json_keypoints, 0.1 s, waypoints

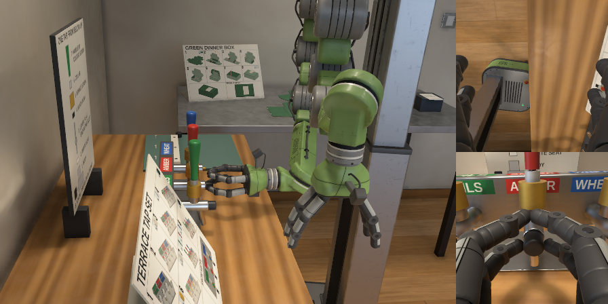R 363 188 97, 98 18 0, 18 -98 0, 0, tips 18 -8 146, 18 6 146, -18 20 146, -18 -17 146. L 114 596 208, 0 0 -100, 99 13 0, 126, tips 18 74 147, 18 -74 147, -18 -74 147, -18 74 147. Base. Camera 278 1280 648, 4 -92 -39, -100 -6 4
{"right": {"points": [244.7, 166.3, 97.9, 361.0, 197.5, 97.3, 364.6, 177.8, 97.3], "thumb": [18.4, -7.9, 146.0], "index": [18.4, 5.8, 145.9], "middle": [-18.4, 19.8, 146.2], "ring": [-18.4, -16.7, 146.2]}, "left": {"points": [113.9, 596.0, 328.3, 186.4, 605.7, 208.4, 41.5, 586.5, 208.3], "thumb": [18.4, 74.0, 146.6], "index": [18.4, -74.1, 146.5], "middle": [-18.4, -74.1, 146.5], "ring": [-18.4, 74.1, 146.5]}, "base": [0.0, 0.0, 0.000]}

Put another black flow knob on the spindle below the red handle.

{"right": {"points": [244.4, 167.2, 98.6, 358.9, 209.2, 97.4, 366.4, 165.8, 97.4], "thumb": [18.4, -22.9, 146.0], "index": [18.4, 22.8, 146.9], "middle": [-18.4, 21.8, 146.2], "ring": [-18.4, -21.7, 146.1]}, "left": {"points": [113.9, 595.7, 328.3, 186.6, 605.4, 208.5, 41.7, 587.0, 208.2]}}
